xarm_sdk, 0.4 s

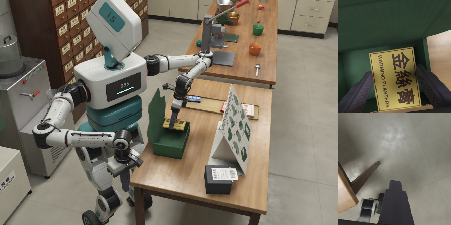R 500 -260 942, 0 0 -100, 1 -100 0, 0. L 257 220 918, -15 -9 -98, -58 82 1, 83. Base. Camera 1352 -806 2033, -60 55 -58, 66 75 2
right.set_servo_cartesian([499.9, -260.1, 942.1, 179.9, -0.3, 0.6])
right.set_gripper_position(0)
left.set_servo_cartesian([257.5, 220.5, 918.4, 179.2, -10.1, -144.5])
left.set_gripper_position(549)
base.move(0.0, 0.0, 0.0)

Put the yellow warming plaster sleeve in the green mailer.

right.set_servo_cartesian([499.6, -260.0, 942.4, 180.0, -0.1, 0.6])
left.set_servo_cartesian([260.1, 213.5, 912.6, 179.9, -10.0, -144.7])
left.set_gripper_position(483)
